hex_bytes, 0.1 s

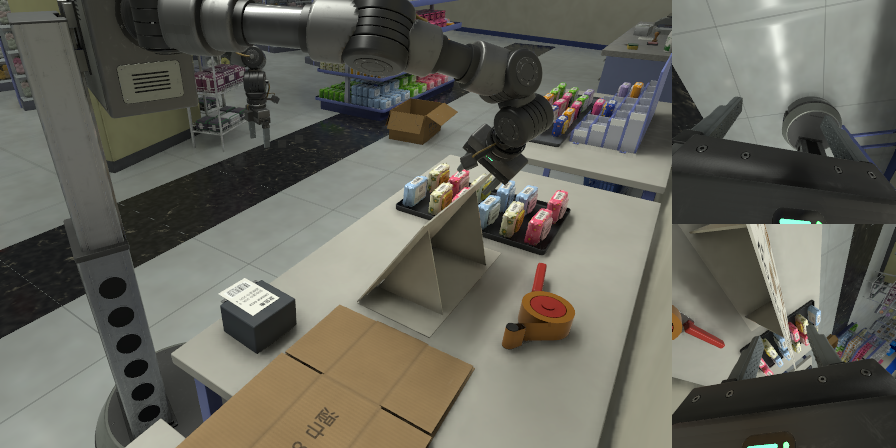R 296 404 911, -12 78 61, -69 -51 52, 61. L -280 584 1656, 0 100 0, 54 0 -84, 110. Base. Camera 1494, 0 49 87, 100 0 0

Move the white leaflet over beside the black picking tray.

7F97F781E800800800724800800800800800800000800800800
